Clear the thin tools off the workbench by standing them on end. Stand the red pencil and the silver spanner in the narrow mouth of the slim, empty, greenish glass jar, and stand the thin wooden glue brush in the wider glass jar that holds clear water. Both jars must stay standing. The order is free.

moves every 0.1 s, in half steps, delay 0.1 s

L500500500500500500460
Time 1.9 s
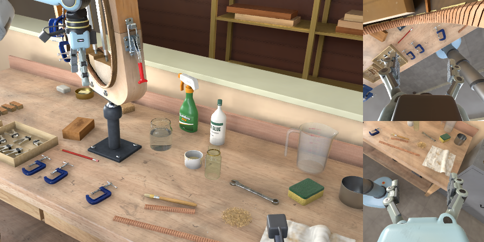C526 R541624365509558581599484500104e459580304 L434601528500600499535499406104e357528540

L497508484502502499460
L492520463503504497460
L492536444504510494460
L501546434506514492460
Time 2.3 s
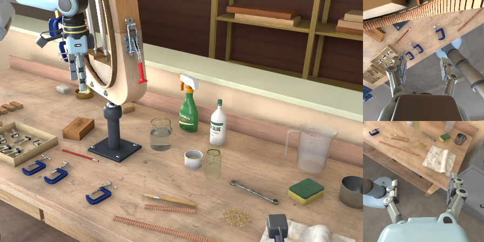C526 R541624366509558581599484500104e459580304 L433605523502600501533500405072e356533538

L517548436505516490460
L535544446502516493500
L549540456501516496500
L563540460501516497500
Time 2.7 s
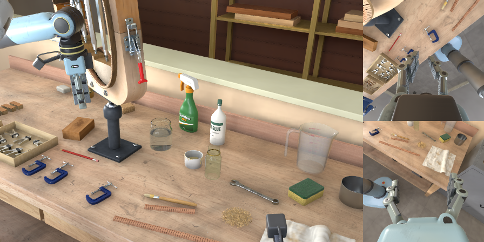C526 R541624366509558581599484500104e459580304 L439615510508600502521501402025e355569518

L577542460504516499500
L587540456502518499500
L592536455503518501500
L596532458503518503500
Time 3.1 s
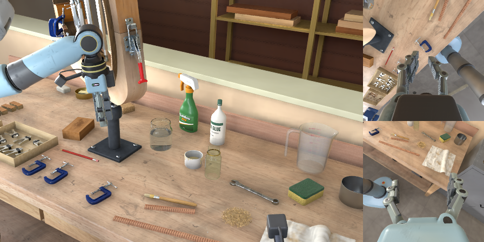C526 R541624365509558581599484500104e459580304 L456623501510600502509501400025e375593487

L597528462501520504500
L599524469501520504500
L602520479501518504500
L603518487499518504500
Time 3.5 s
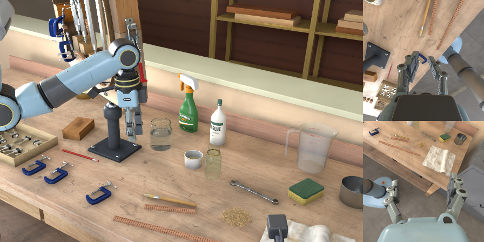C526 R541624365509558581599484500104e459580304 L477629493506600501495502400025e400597467

L601516494497520505500
L592512499497520505500
L580506499499518503500
L566500497501516502500
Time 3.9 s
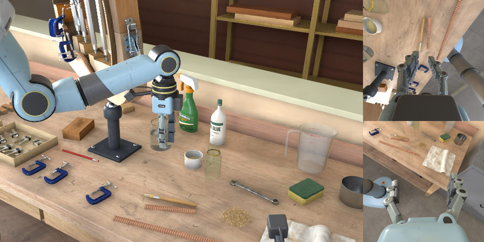C526 R541624366509558581599484500104e459580304 L498632491501600499480499402025e421590465

L552496493503514501500
L534494495502508499500
L514496497
R498498501
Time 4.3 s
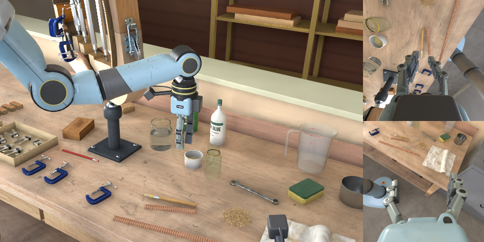C526 R541624365509558581599484500104e459580304 L508632489500600500472500404025e433584466

hold
L499500503
hold
hold
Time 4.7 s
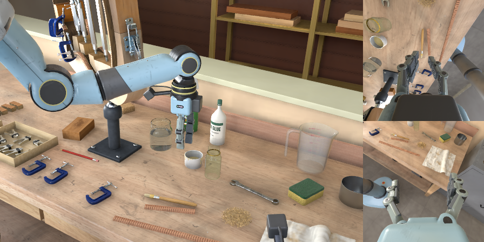C526 R541624366509558581599484500104e459580304 L508632489500600500472500404025e432584466

R500506500e500506500 L500506500e500506500
R498516501e500518500 L498518501e500518500
R498530501e499532498 L498530501e500532500
R500540500e500540500 L500540500e500540500
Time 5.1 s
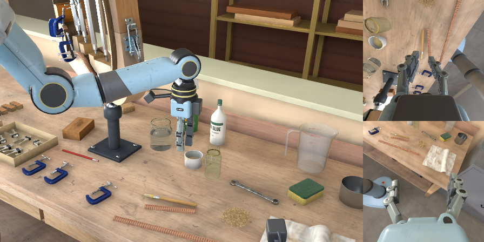C526 R541626366509558581599484500104e459582304 L508635490500600500472500404025e432585466

R500550500e501544504 L500550500e500542500
R500548500e501544504 L500550500e500540500
R500542500e500542500 L498542501e500540500
R500538500e499540498 L500538500e500540500
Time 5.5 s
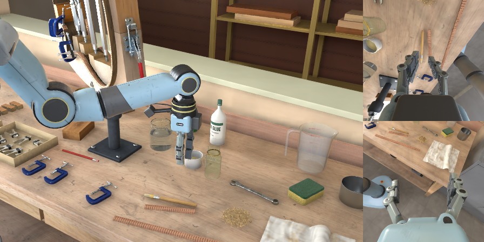C526 R541637366509557581599484500104e459591305 L508645490500600500472500404025e432594466

R497540499e499540498 L500540500e500540500
R497540499e500540500 L500540500e500540500
R500540500e500540500 L500540500e500540500
R500540500e500540500 L498540501e500540500
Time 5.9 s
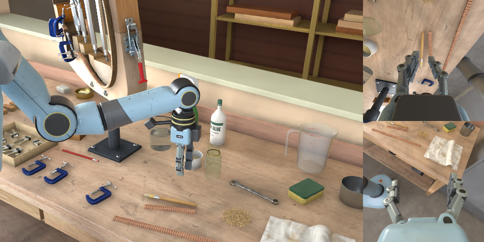C526 R541646365509558581599484500104e459600304 L508654490500600500472500404025e432603466

R500536500e499540498 L498536501e500540500
R498538501e499540498 L500536500e502540499
R498538501e500540500 L499538498500502500500e502540499
R500540500e500540500 L499540498e499540498
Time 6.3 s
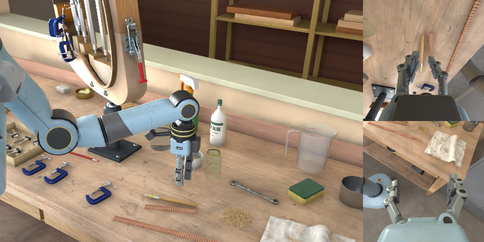C526 R541655365509558581599484500104e459608304 L508663490500600500472500404025e432612466

R500538500e500540500 L500538500e500540500
R500534500e501538496 L498534501e500540500
R500524500e499534492 L498524501e502540499
R500512500e500520494 L500512500e502524499
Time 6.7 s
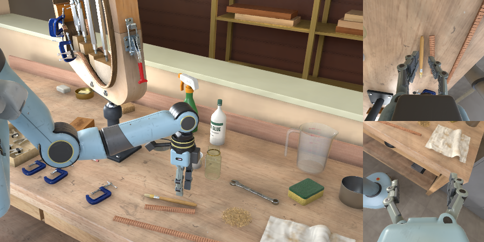C526 R541663365509558581599484500104e459617304 L508671490500600500471500404025e432621466

L500502500
hold
hold
hold
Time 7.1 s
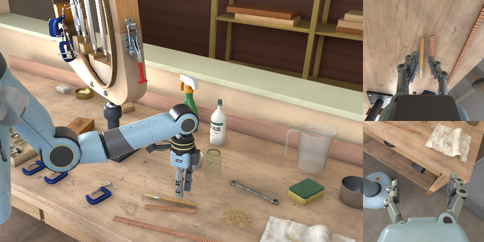C526 R541664365509558581599484500104e459620303 L508672489500600500471500404025e433624466

L500502500
L499512504
L501524510
R498500501 L501530510
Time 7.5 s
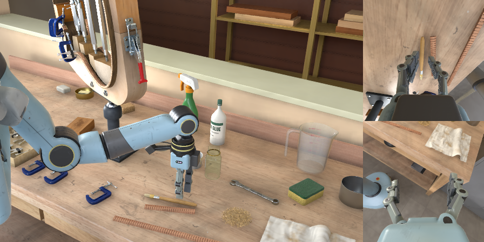C526 R541664365509558581599484500104e459620304 L508674490500600500471500404025e433624466

L501528508
L499522504
L499516503
L500512500
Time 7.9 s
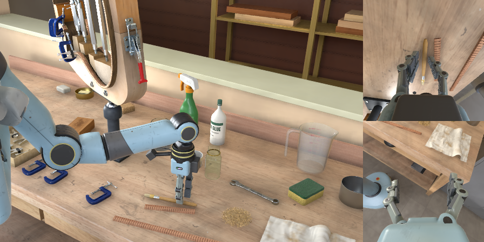C526 R541664366509558581599484500104e459620304 L508679492500600500471500404025e432624468

L498510501
L498506501
hold
hold
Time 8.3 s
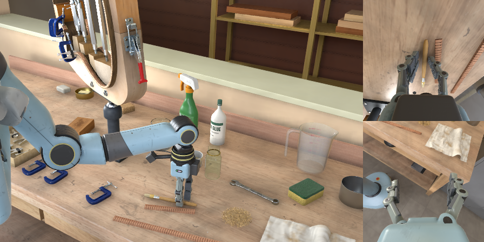C526 R541664366509558581599484500104e459620303 L508681492500600500471500404025e432624468

L500500500
L500504500
L500508500
L500510500
L498512501
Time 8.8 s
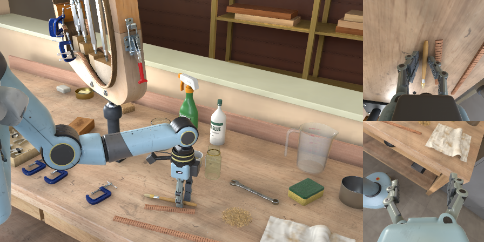C526 R541664366509558581599484500104e459620304 L508682492500600500471500404025e432624468

L500500500
hold
L500500500
hold
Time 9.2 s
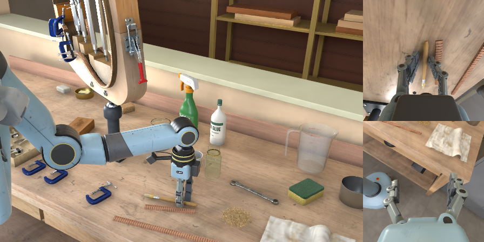C526 R541664366509558581599484500104e459620304 L509682492500600500471500404025e432624468

hold
hold
L498504501
L498508501503500501484
hold
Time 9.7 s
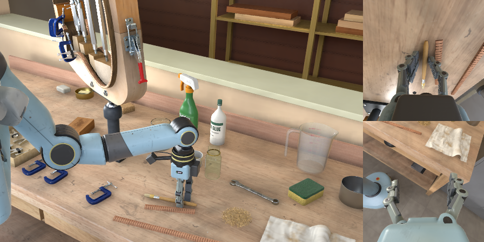C526 R541664366509558581599484500104e459620304 L508682492500600500471500404025e432624468

hold
L499508504
hold
hold
L499508504500500500497
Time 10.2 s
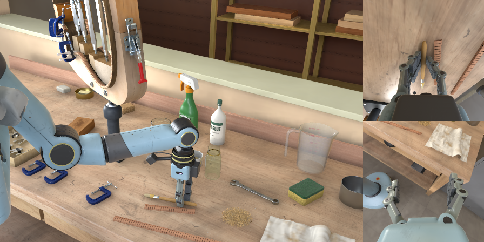C526 R541664365509557581599484500104e459620304 L508682491500600500471500404012e433624468

L499508504500500500497
L499508504502498499505
hold
L499508504500500500500
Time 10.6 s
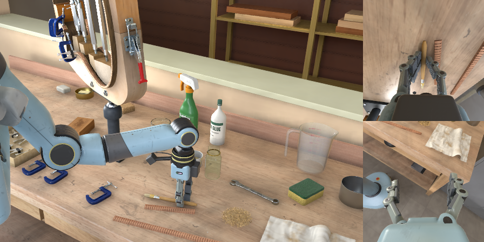C526 R541664365509557581599484500104e459620304 L508682491500600500472500404012e433624468

hold
hold
L499480503502500499500
L499452504504498499500
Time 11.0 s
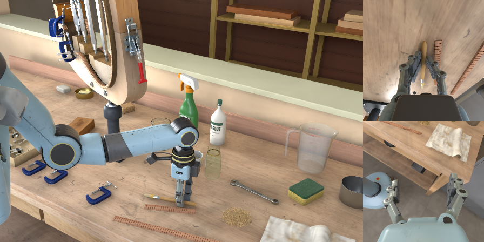C526 R541664365509558581599484500104e459620304 L508682491500600500472500404012e433624468

L507434521512492492500
L511436540520488485500
L511450553523484482500
L511464558525482479500
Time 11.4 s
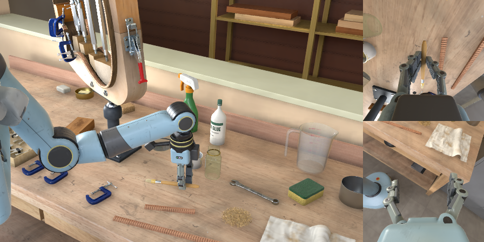C526 R541664365509557581599484500104e459620304 L510669498508599511478512403012e431625467

L509470558527484479500
L506472557528484478500
L506474555528484478500
L506472555528484476500
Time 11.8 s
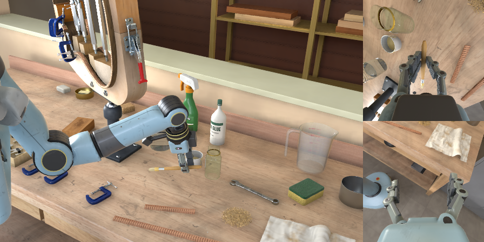C526 R541664366509558581599484500104e459620304 L512663510520593532495533406012e427627467

L503472554528484476500
L503472554528486478500
L504472551528486478500
L506472551528488476500
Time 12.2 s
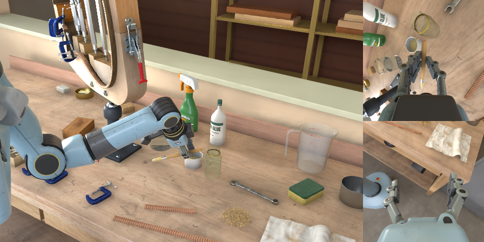C526 R541664366509558581599484500104e459620304 L513657522530580552512551415012e423629466

L506474551528490476500
L504472551528490476500
L502468552528490476500
L502466552528492476500
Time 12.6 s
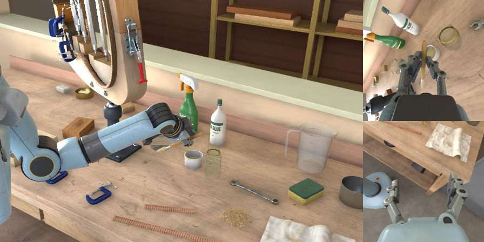C526 R541664366509558581599484500104e459620304 L514651533538561570530564429012e419631466

L501462552529494473500
L496458552529496473500
L490454552530496475500
L487454551528498476500
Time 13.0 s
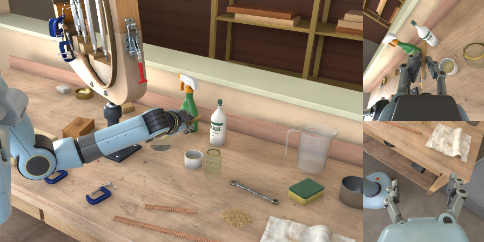C526 R541664366509558581599484500104e459620304 L514642545544536582545570445012e415632470

L485452549528500476500
L482452548528500476500
L479462545524500477500
L477478539520500483500
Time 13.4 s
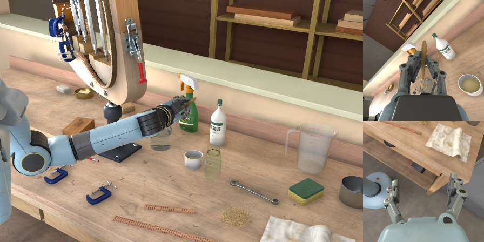C526 R541664366509558581599484500104e459620304 L510632556548510587559570460012e410633476

L478502528511500490500
L480520517504500494500
L487520506
hold
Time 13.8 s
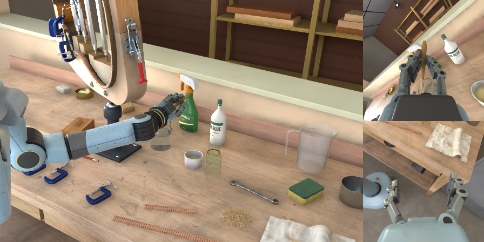C526 R541664366509558581599484500104e459620304 L506633561548500588563569465012e405633481

hold
hold
L494514513498500494500
L485530524496502487500
L473544528489502478500
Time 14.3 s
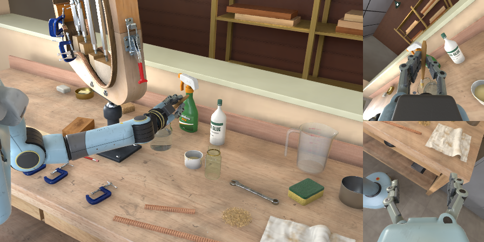C526 R541664365509558581599484500104e459620304 L506635562548500588565567464012e405633482

L464552525485500473500
L464552518485500475500
L469550515489500480500
L475544513491500486500
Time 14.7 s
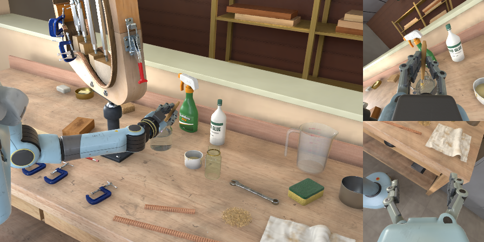C526 R541664366509558581599484500104e459620304 L499645567549500587575552458012e399633485

L478538511492500490500
L484528509495500491500
L487520506497500492524
L492510503
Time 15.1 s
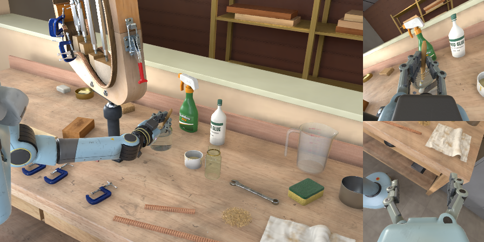C526 R541664366509558581599484500104e459620304 L494654570549500587579542456012e397633486

hold
hold
hold
hold
